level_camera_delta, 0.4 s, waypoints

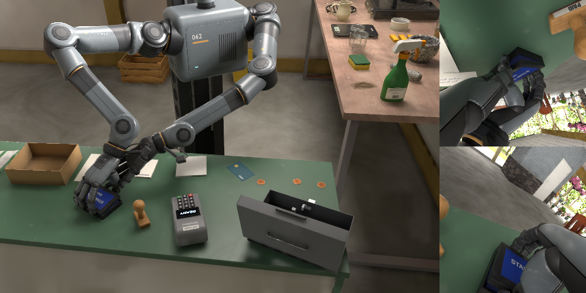R -352 743 743, -10 98 -16, -60 -18 -78, 72, tips 13 5 123, 28 92 124, 6 94 124, -17 97 120. L -320 632 783, -72 -40 -57, 56 -82 -12, 29, tips 58 -103 74, 33 -144 95, 6 -153 102, -22 -144 97. Camera 766, -2 60 80, 100 3 0

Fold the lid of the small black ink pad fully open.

R501513505500501501487t505533496i499479499m500487499r500494501 L498496495498499503478t500500501i497522518m500501499r500500500
